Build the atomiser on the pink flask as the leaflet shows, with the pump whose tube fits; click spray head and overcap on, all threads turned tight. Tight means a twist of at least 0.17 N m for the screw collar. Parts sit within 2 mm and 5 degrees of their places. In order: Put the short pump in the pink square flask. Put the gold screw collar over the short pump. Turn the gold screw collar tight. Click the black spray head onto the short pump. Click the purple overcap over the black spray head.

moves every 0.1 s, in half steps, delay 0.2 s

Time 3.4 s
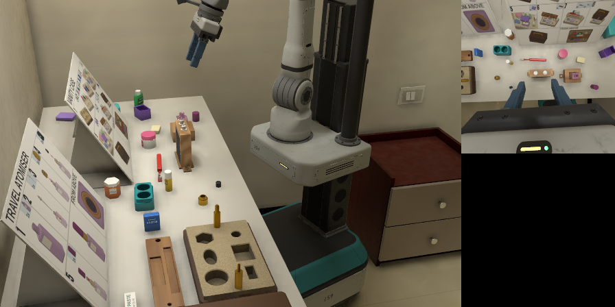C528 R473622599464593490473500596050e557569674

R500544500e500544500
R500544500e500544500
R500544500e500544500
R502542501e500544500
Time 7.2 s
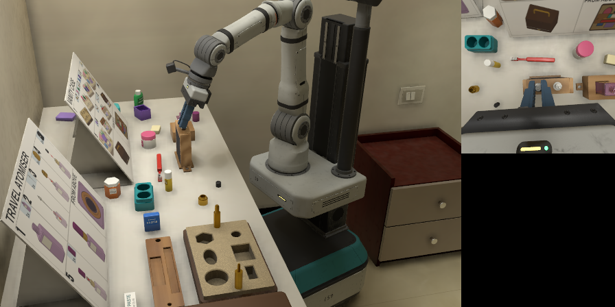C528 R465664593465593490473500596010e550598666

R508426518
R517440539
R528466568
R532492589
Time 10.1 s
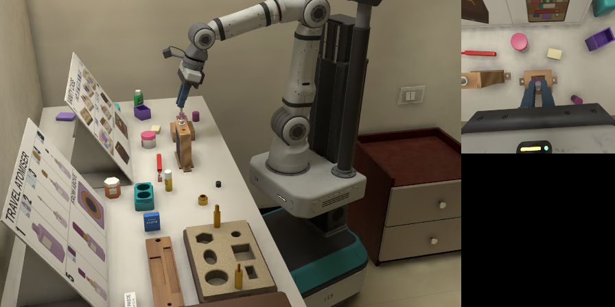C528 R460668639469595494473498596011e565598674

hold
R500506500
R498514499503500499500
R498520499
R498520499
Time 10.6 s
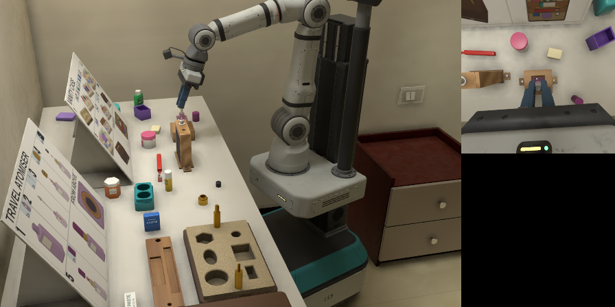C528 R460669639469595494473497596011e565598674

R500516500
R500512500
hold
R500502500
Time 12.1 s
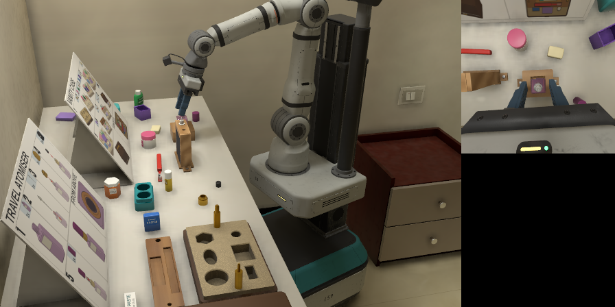C528 R460674639469595495473497596042e563598673

R502466497500498500500
R506448478503490499500
R512442445505480496500
R517450416507472495500
R522466400508466493500
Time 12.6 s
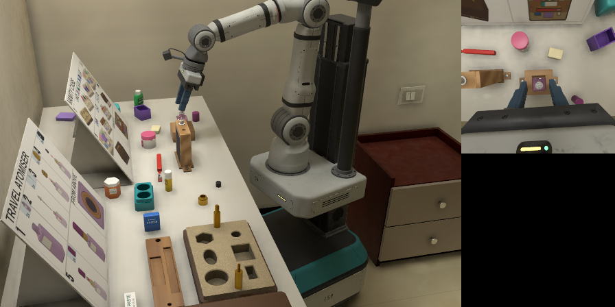C528 R460668637470595495471496595042e564598674

R523480394510462494500
R525490390510458494500
R525494390509454491500
R525498390509450491500
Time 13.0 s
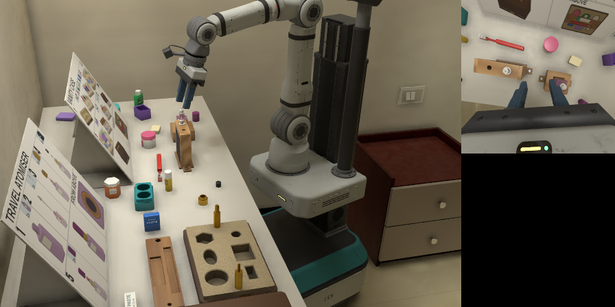C528 R465659615475597495446491584042e555597671

R523502389509448491500
R527502391509448491500
R526506393509448491500
R524510392509448491500
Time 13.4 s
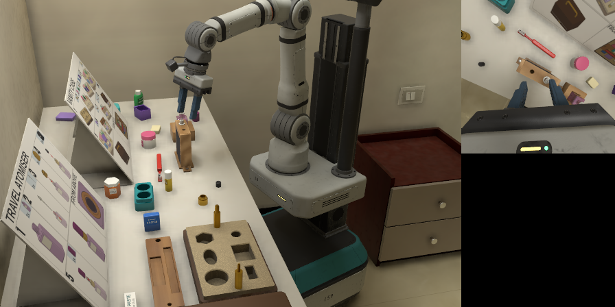C528 R469659596482598495423489563042e547598664

R524514392508450491500
R524518392508452491500
R524526396505454491500
R523536398505456491500
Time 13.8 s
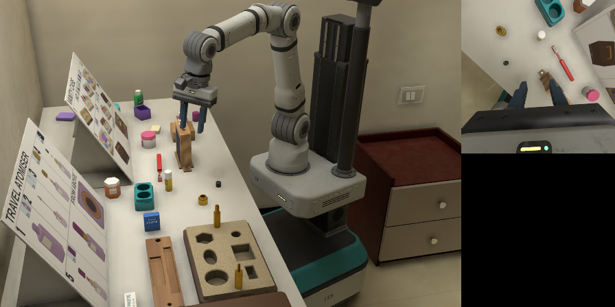C528 R475661571491600497404492526042e536602645

R522546404504458493500
R520560411504462493500
R518574427503470495500
R511586447502478497500
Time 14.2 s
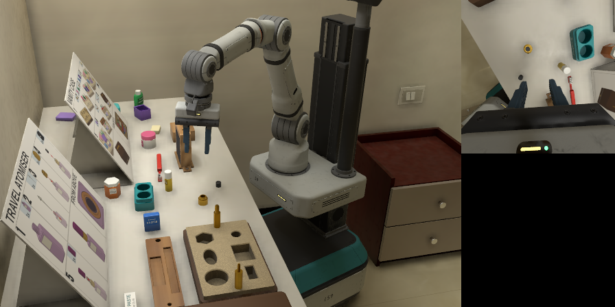C528 R480669550497600499400497495042e529610629

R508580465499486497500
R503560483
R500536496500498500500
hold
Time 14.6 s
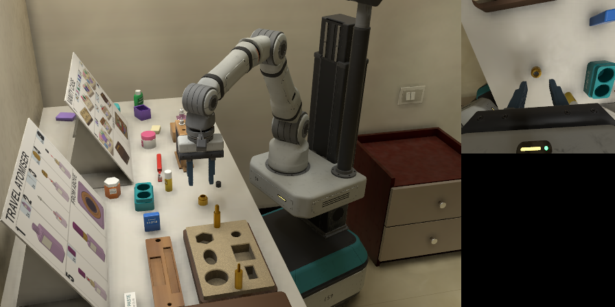C528 R482686540500600501402500481042e527615621

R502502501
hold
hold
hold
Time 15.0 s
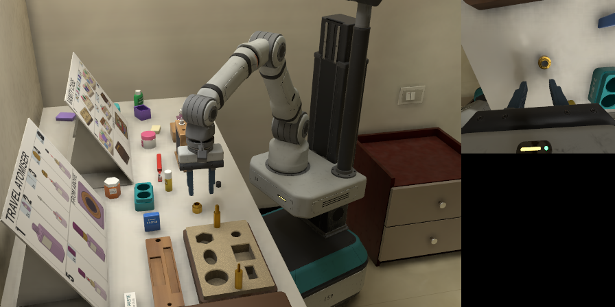C528 R482689540500600501402500480042e526615620

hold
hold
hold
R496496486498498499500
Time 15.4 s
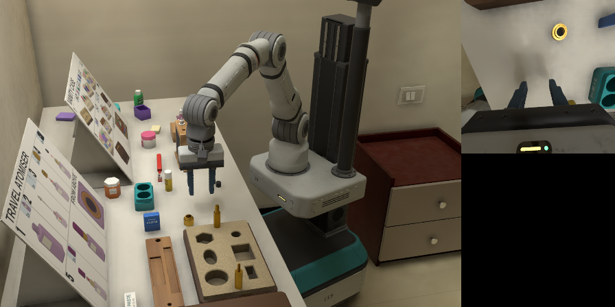C528 R482689540500600501402500481042e527615621

R492494470
R486496455500496500500
R485498448500494500500
R486500444500494500500
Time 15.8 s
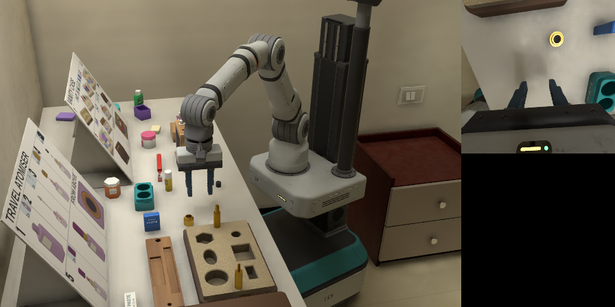C528 R481688536500600500402500480042e525616619

R484500443500494500500
R484502443500494500500
R484502447499494502500
R488504456499496502500
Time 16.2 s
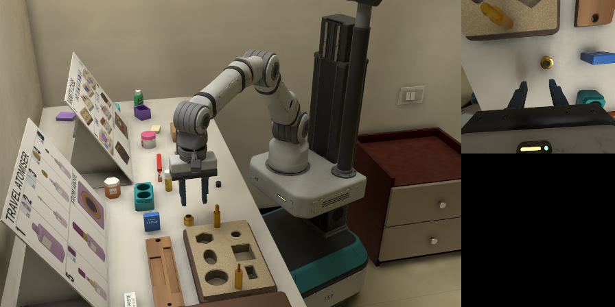C528 R478688523500600501403500475042e520628606

R492504470500496500500
R495504484
hold
hold
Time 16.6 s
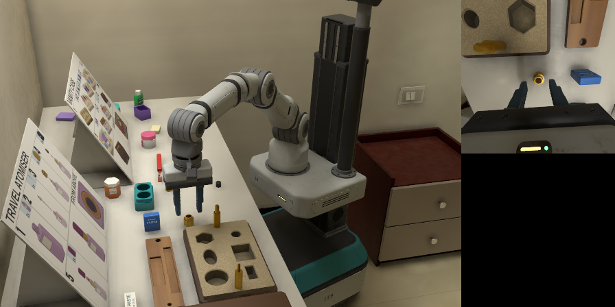C528 R476689516500600501404500472042e517637599

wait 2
R500502500
R501508498
R501510498
R501512498
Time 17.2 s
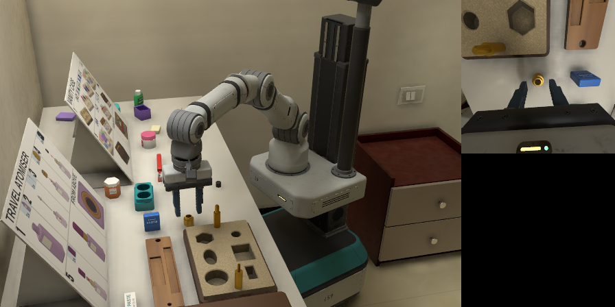C528 R476689516500600501404500472042e517637599

R501510498
R501512498498500499500
R500512500
R499510502
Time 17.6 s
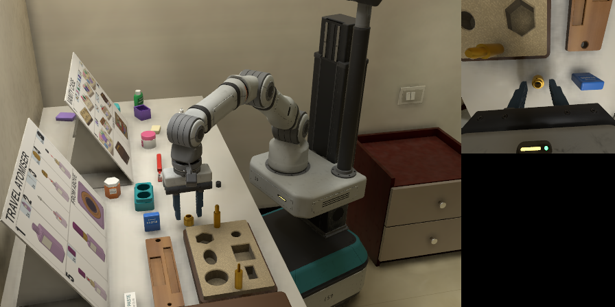C528 R476691516500600500404500472042e518637599

R500510500
R500510500
R500510500
R500508500
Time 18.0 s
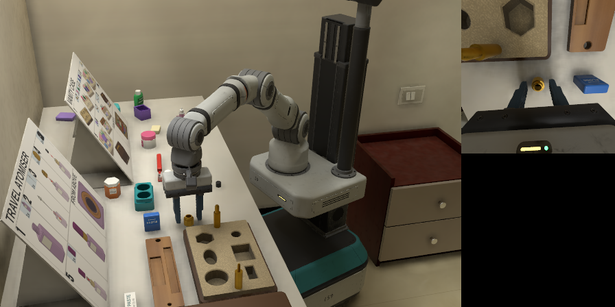C528 R476694516500600500404500472042e517636599

R500506500
hold
hold
hold
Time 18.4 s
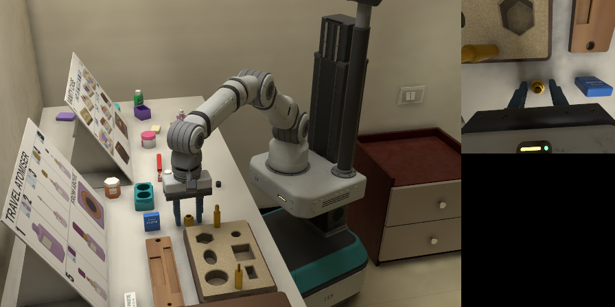C528 R476695516500600500404500472042e517636599

R500498500500500500460
R500498500500500500460
R500500500500500500461
hold
hold
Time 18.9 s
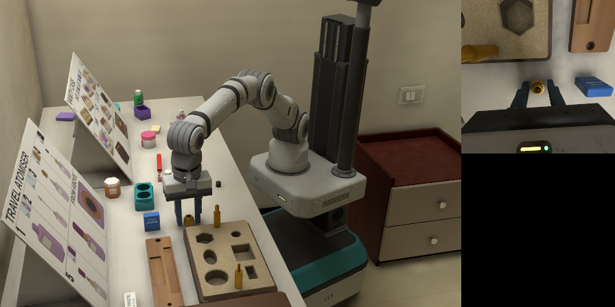C528 R476695516500600500404500472030e517636599

hold
R502488501
R501466503500498500500
R499436511500492500500
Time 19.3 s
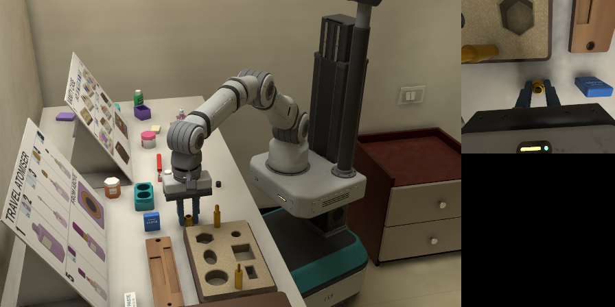C528 R476695516500600500404500472024e517637599

R496414523500488500500
R494406543500484500500
R494412563502480501500
R492424580502476501500
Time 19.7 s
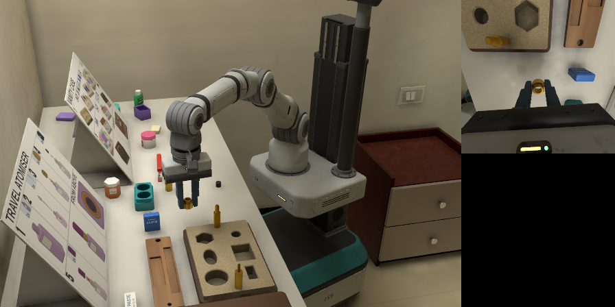C528 R475679520500600500406500465024e518633602

R491438589500474500500
R489450597500474500500
R488460603500472500500
R489468606502470501500
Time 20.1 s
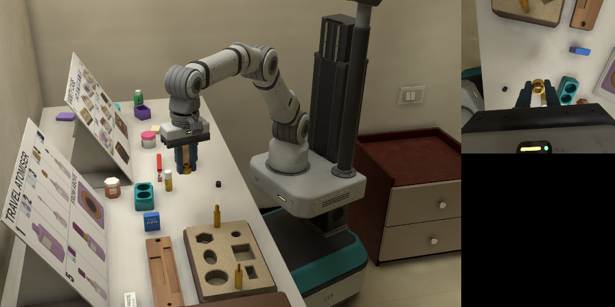C528 R473667535500600500413500451024e520622613

R488476608502470501500
R488482608502470501500
R487484610500468500500
R487488610500468500500
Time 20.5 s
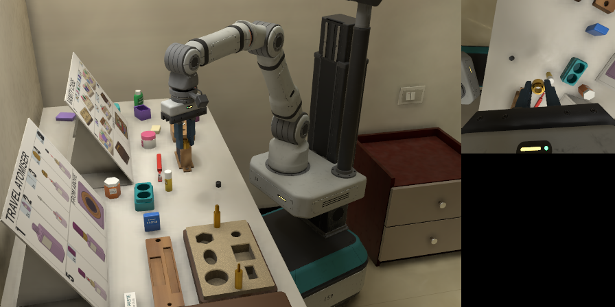C528 R471661560500600500427500431024e527608634

R487492610502468501500
R487494610502470501500
R488496608502470501500
R487496610502472501500
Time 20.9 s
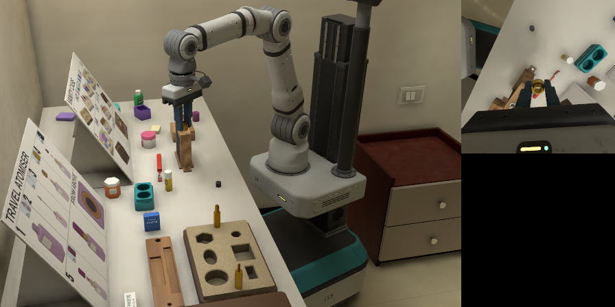C528 R468659582500600499445500417024e533602649

R489498610503472499500
R489500610501474498500
R487502610500474500500
R487504610502476501500
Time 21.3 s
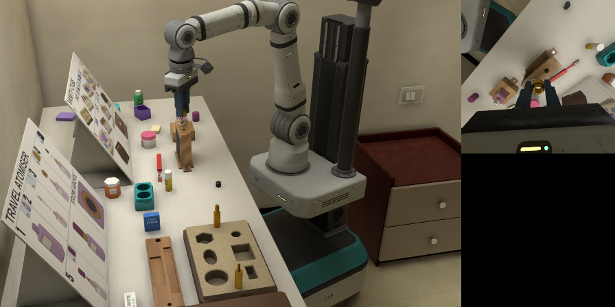C528 R465659605501600499462500407024e540599660

R487506610502480501500
R487512605502484501500
R486520602502488501500
R491528582
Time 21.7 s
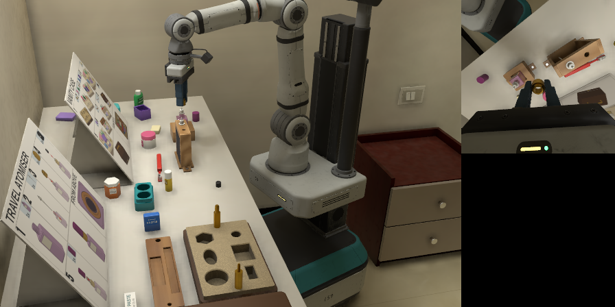C528 R463660627501600499477499403024e547598667

R493532549
R497528521
R498522508
R499512502
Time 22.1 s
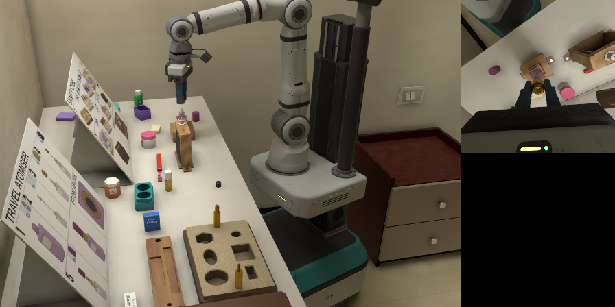C528 R461666639500600500479500402024e549598668

hold
hold
hold
R501508498
R504518497501500498500
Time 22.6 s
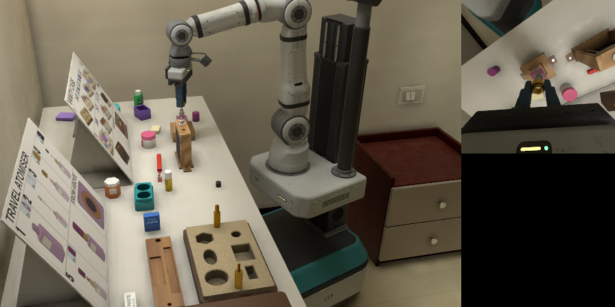C528 R461668640500600500479500402024e549598668

R504524497
R501524498
R500520500
R500516500
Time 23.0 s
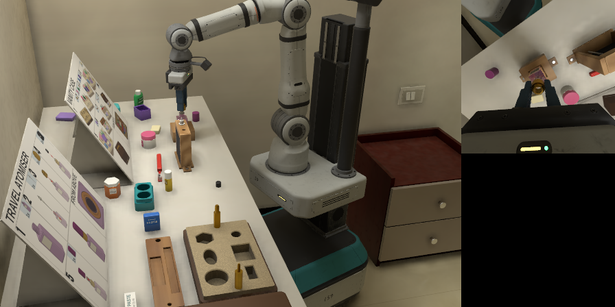C528 R462671639501600500479501402024e549598668

R500512500
R500510500
hold
hold
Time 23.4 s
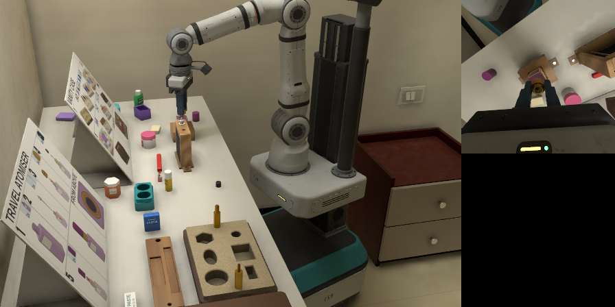C528 R462674639501600500479501402024e548598668

R500502500
R500498500
hold
R499498502
R499504502
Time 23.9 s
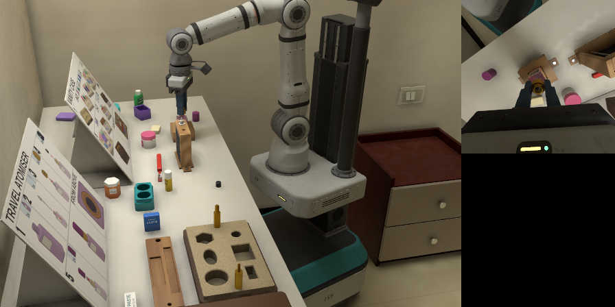C528 R462674639501600500479501402024e548598668

R500508500
R500506500
hold
hold
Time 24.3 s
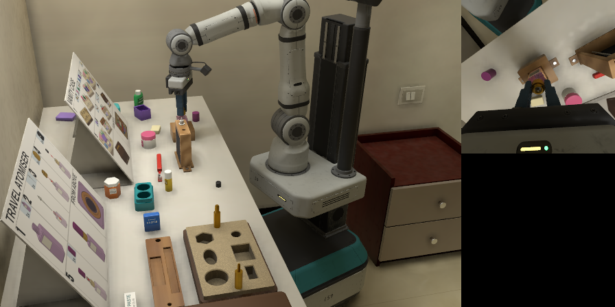C528 R462675639501600500479501402024e548598668

hold
R500502500
R500504500500504500500
R500506500500526500500
R500506500500552500500
R500506500500580500500
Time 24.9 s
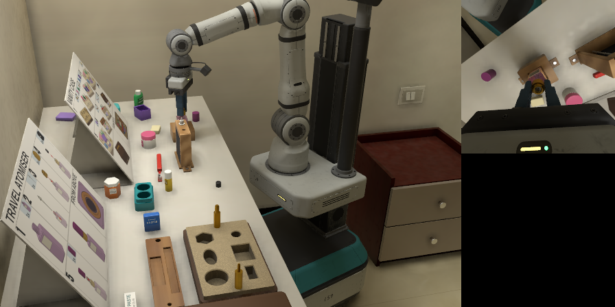C528 R461675639501600500477500403024e548598668

R498506499500598500500
R498506499500608500500
R498506499500610500500
R500506500500610500500
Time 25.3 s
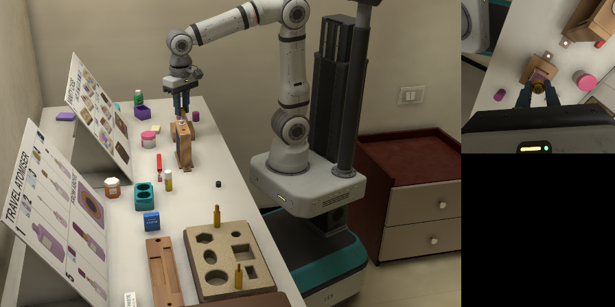C528 R461675639501600500427501432024e548598668

R500506500500610500500
R500506500498610499500
R500506500498610499500
R500506500498610499500
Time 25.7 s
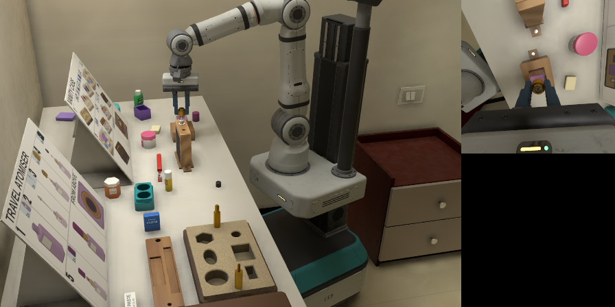C528 R461675639500600499401500512024e548598668

R500506500500610500500
R500506500498610499500
R500506500498610499500
R500506500498610499500
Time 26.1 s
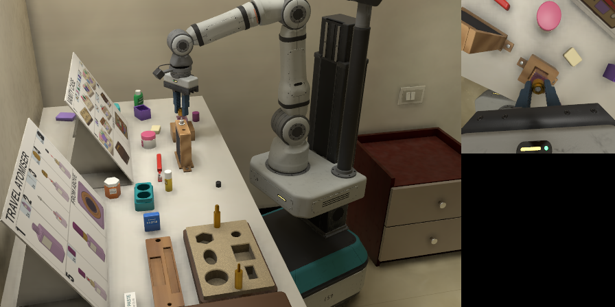C528 R461675639499600499437500578024e548598668

R500506500498610499500
R500506500498610499500
R500506500498610499500
R500506500498610499500
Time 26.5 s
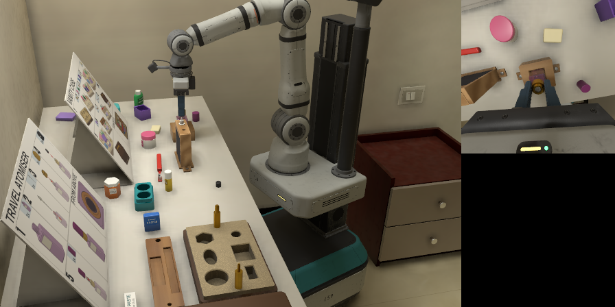C528 R461676640499600500509500600024e548598668

R500506500500610500500
R501506498499610502500
R501506498499610502500
R500506500497610501500
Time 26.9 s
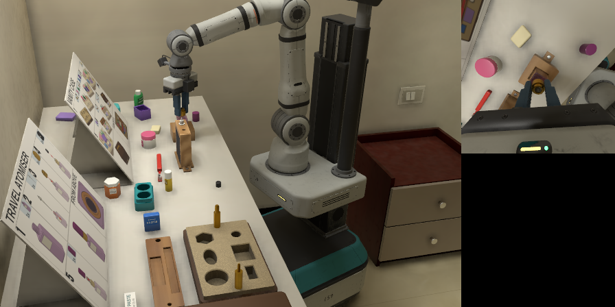C528 R461676640499600501570499572024e548598668

R500506500498610499500
R501506498498610499500
R501506498499610502500
R501506498499610502500
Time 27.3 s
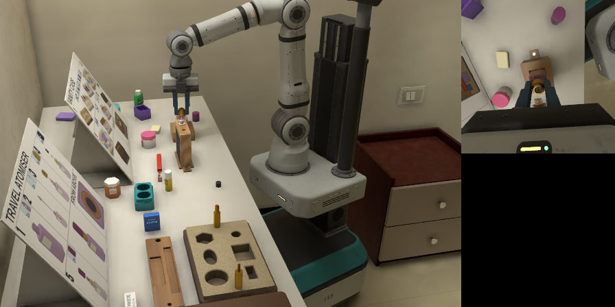C528 R461676640500600501600500493024e548598668

R501506498500606500500
R500506500498592499500
R500506500500572500500
R500506500500544500500
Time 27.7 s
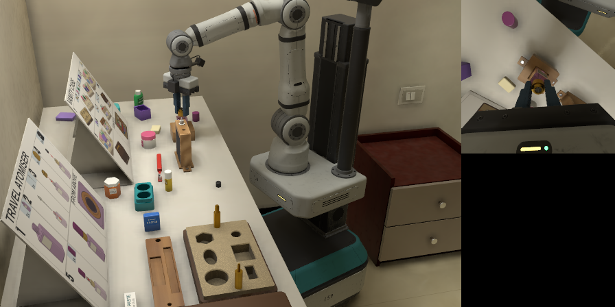C528 R461676640501600501570500429024e547598668

hold
hold
hold
R500500500
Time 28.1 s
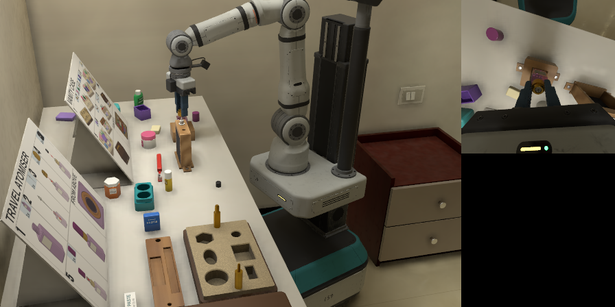C528 R461676640501600501555500417024e547598668

hold
hold
hold
R500500500500500500511
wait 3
R500500500500490500500
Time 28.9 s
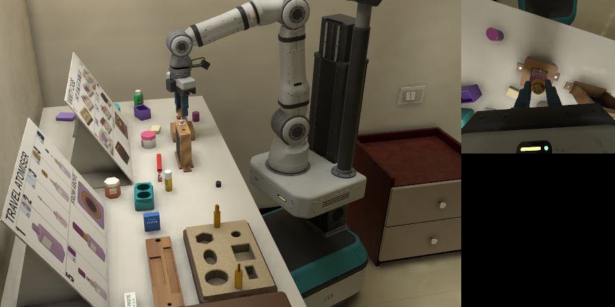C528 R461676640501600501555500417030e547598668

R500502500500466500500
R500504500500436500500
R500504500500410500500
R500502500500394500500
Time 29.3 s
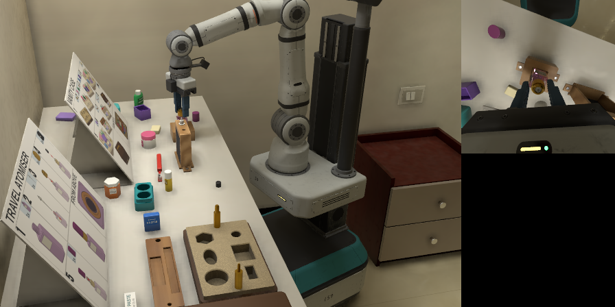C528 R461676640501600501568500426035e547598668

R500500500500386500500
R500498500500386500500
R500498500500386500500
R500500500500386500500
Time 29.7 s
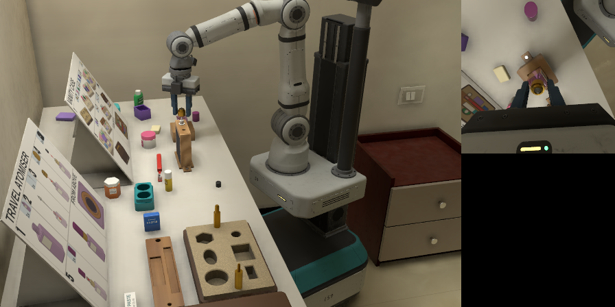C528 R461676640500600501600500493035e548598668

R500500500500386500500
R500500500500386500500
R500498500500386500500
R500500500500386500500
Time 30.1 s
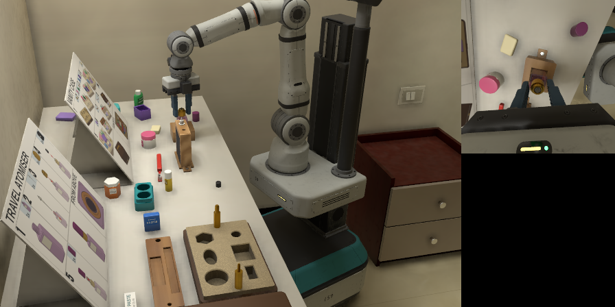C528 R461676639500600501574500567035e548598668

R500500500502386501500
R500500500502386501500
R501498498500386500500
R500500500500386500500
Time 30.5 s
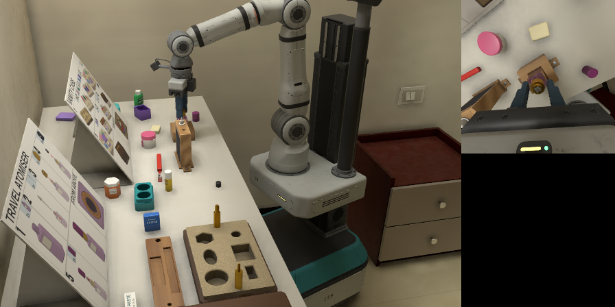C528 R461676639499600500512500599035e548598668

R500500500500386500500
R500500500500386500500
R500498500500386500500
R500500500502386501500
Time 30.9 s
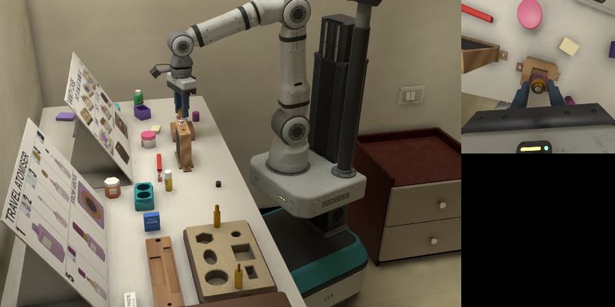C528 R461676639500600499437500577035e548598668

R500500500502386501500
R500500500500386500500
R500498500500386500500
R500498500500386500500
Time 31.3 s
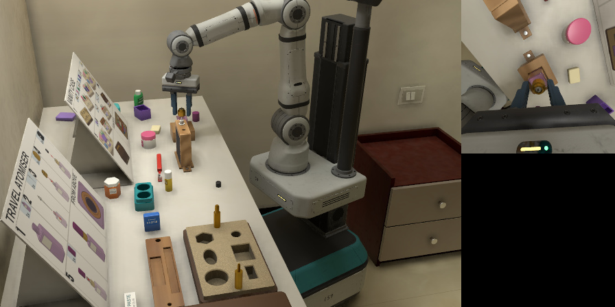C528 R461676639500600499400500497035e548598668

R500500500501386503500
R500500500499386502500
R500498500500386500500
R499498502500394500500
